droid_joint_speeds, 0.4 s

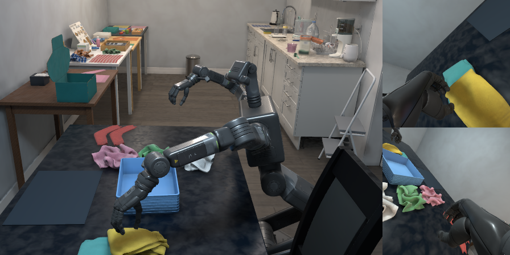R joints 115 83 -73 119 106 -58 0, 477 -270 984, 24 20 -95, 73 61 31, 31, tips 15 24 124, 21 70 125, 4 70 125, -13 71 122, -28 72 109. L joints -13 122 -6 60 125 -41 -6, 511 719 887, -10 16 -98, -92 -39 3, 29, tips 15 -25 124, 21 -69 125, 4 -69 125, -13 -69 122, -28 -71 110. Torso joints 133. Base. Camera 240 1707 1632, 7 -93 -37, -100 -9 2

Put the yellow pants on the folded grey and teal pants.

[0.00, 0.00, 0.00, 0.00, 0.00, 0.00, 0.00, 0.67, 0.000, 0.000, 0.000, 0.000, 0.000, 0.000, 0.000, 0.000, 0.000, 0.000, 0.000, 0.000, 0.000, 0.000, 0.000, -1.15, 0.25, 0.56, -0.95, 0.29, -0.20, -0.10, 0.74, 0.000, -0.013, 0.000, 0.000, 0.006, 0.000, 0.000, 0.003, 0.000, 0.000, 0.000, 0.000, 0.000, 0.000, 0.000, 0.000, 0.000, 0.000, 0.000]
